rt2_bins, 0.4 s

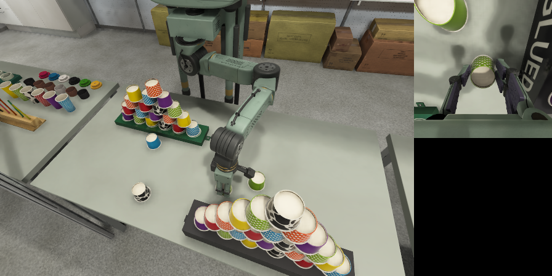R 701 294 861, 0 0 -100, 100 -1 0, 52. Base. Camera 994 373 1517, -57 -26 -78, -33 94 -7

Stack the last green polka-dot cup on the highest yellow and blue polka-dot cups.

0 124 118 146 128 128 128 148 128 128 128
